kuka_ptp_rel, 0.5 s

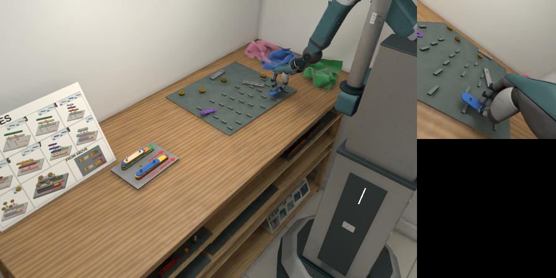R joints -85 47 116 -21 7, 90 527 53, -8 2 -100, 20 98 0, 5, tips 15 38 123, 23 56 124, 7 60 124. Torso joints 720. Base. Camera -1190 -147 924, 59 49 -64, 66 -75 3

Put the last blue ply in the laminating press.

PTP_REL {A1 0.39, A2 -1.50, A3 -8.92, A4 8.28, A5 -9.44}
GRIP(0.0)
